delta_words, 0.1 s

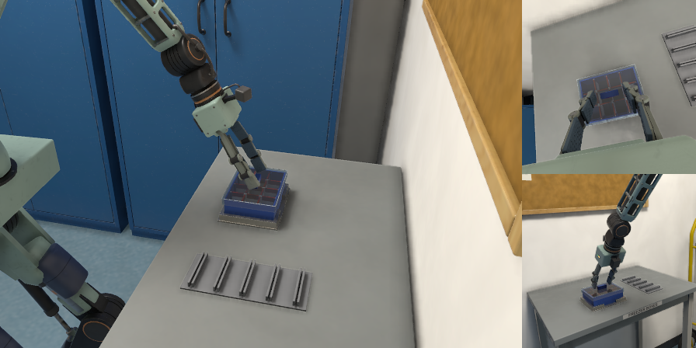R -2 519 868, 50 86 -11, -21 0 -98, 61. Base. Camera 608, 1 52 85, 100 -2 0

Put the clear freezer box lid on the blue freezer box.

R left 8 up 23 away 2 B500500500
